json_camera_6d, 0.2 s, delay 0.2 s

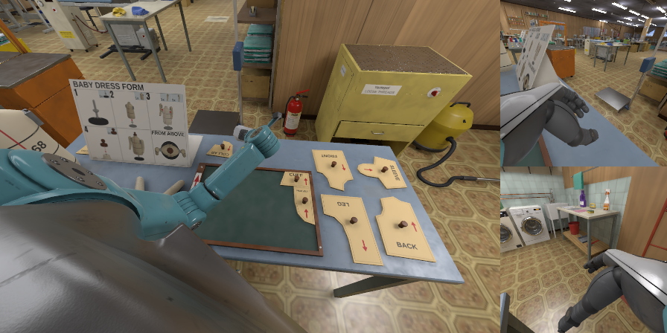R 386 370 313, 53 17 83, 54 68 -49, 96, tips 15 -12 123, 21 106 124, 4 106 125. L 4 -115 699, 29 -1 96, 91 32 -27, 36, tips 15 -21 125, 21 -72 125, 4 -72 126. Base. Head 38 50. Camera 566, 0 -64 -77
{"right": {"position": [0.386, 0.370, 0.313], "rotation": [0.650, -0.710, -0.270, 0.543, 0.683, -0.490], "gripper": 0.096, "thumb": [0.015, -0.012, 0.123], "index": [0.021, 0.106, 0.124], "middle": [0.004, 0.106, 0.125]}, "left": {"position": [0.004, -0.115, 0.699], "rotation": [0.300, -0.948, -0.106, 0.908, 0.318, -0.272], "gripper": 0.036, "thumb": [0.015, -0.021, 0.125], "index": [0.021, -0.072, 0.125], "middle": [0.004, -0.072, 0.126]}, "base": [0.000, 0.000, 0.000], "head": [0.657, 0.880]}

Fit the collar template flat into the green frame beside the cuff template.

{"right": {"position": [0.386, 0.370, 0.313], "rotation": [0.650, -0.710, -0.269, 0.543, 0.683, -0.490], "gripper": 0.096, "thumb": [0.015, -0.012, 0.123], "index": [0.021, 0.106, 0.124], "middle": [0.004, 0.106, 0.125]}, "left": {"position": [-0.070, -0.124, 0.717], "rotation": [-0.002, -0.998, -0.066, 1.000, -0.002, -0.002], "gripper": 0.036, "thumb": [0.015, -0.020, 0.125], "index": [0.021, -0.072, 0.125], "middle": [0.004, -0.072, 0.125]}, "base": [0.000, 0.000, 0.000], "head": [0.657, 0.880]}
